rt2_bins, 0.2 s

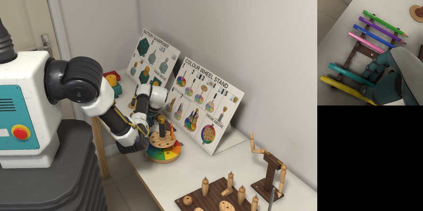R 435 -290 820, -38 4 -93, 82 48 -31, 15, tips 15 32 125, 24 62 126, 6 62 125, -10 40 66, -21 39 60. Base. Camera -733 -423 1746, 83 5 -55, 2 -100 -5

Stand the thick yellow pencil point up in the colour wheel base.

0 127 128 127 128 128 128 215 128 128 128 128 128 128 128 128 128 128 128 128 128 128 128 128 128 128
